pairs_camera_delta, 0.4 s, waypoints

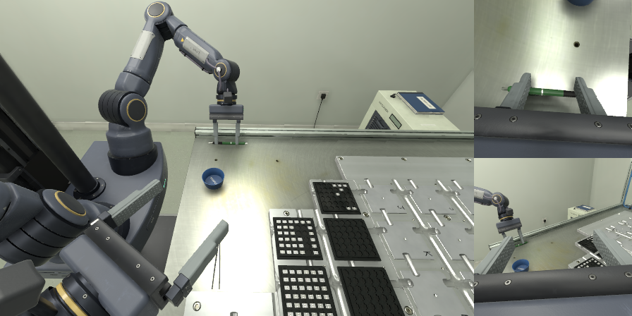R -71 68 285, 56 -54 63, 83 37 -41, 110. L -35 -60 740, -1 96 26, -100 -1 0, 60. Camera 517, 1 -69 -72

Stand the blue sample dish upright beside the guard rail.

R: position x=-1 y=+0 z=+0 rotation rx=+0.0 ry=+0.1 rz=-0.1 | L: position x=-5 y=-10 z=-49 rotation rx=+0.1 ry=-6.8 rz=-7.0 grip=+30
